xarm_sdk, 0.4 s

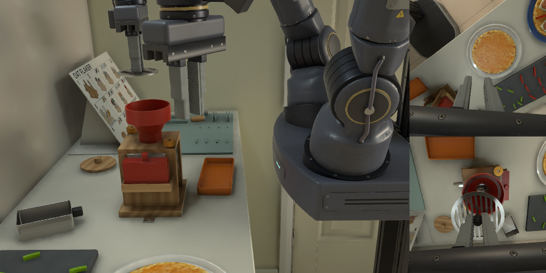R 473 45 1149, -1 0 -100, -1 100 0, 12. L 340 349 1142, 0 0 -100, 64 77 0, 19. Base. Camera 288 909 1304, 5 -94 -34, -100 -4 -4
right.set_servo_cartesian([472.8, 45.1, 1149.0, -179.9, -0.4, -179.3])
right.set_gripper_position(96)
left.set_servo_cartesian([340.3, 349.4, 1142.1, 179.9, -0.2, 140.6])
left.set_gripper_position(146)
base.move(0.0, 0.0, 0.0)

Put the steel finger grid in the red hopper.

right.set_servo_cartesian([456.6, 59.2, 1091.5, -180.3, -0.3, -180.0])
right.set_gripper_position(71)
left.set_servo_cartesian([340.7, 349.6, 1141.8, 179.9, -0.2, 140.6])
base.move(0.0, -0.1, 0.0)
